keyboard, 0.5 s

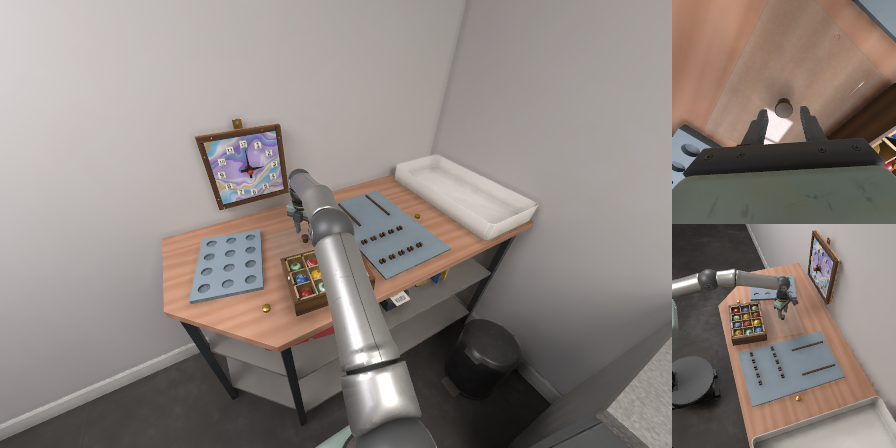R -121 649 773, 0 100 0, 91 0 -42, 46. Camera 704, 0 62 78, 100 0 0

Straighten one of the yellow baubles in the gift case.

> d14 r43 s19 k1 e6 j1
